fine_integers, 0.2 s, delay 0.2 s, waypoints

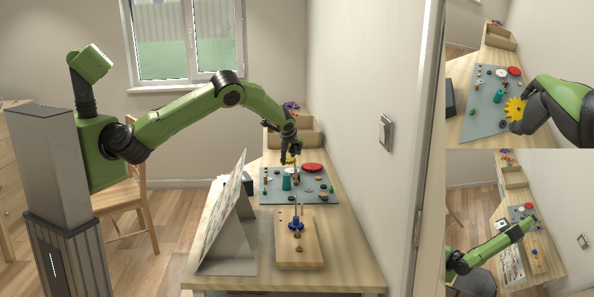R 613 -426 198, 1 16 -99, 100 -5 0, 30, tips 15 17 124, 15 79 125, 6 45 62, -10 43 55. Base. Camera -636 -1079 737, 75 58 -32, 60 -80 -6
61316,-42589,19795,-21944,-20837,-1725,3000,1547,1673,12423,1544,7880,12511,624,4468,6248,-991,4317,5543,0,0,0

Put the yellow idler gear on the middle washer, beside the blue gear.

61397,-42482,19856,-21992,-20842,-1759,1586,1751,3643,12029,1725,5936,12139,626,4472,6243,-987,4234,5602,1184,-155,-2661
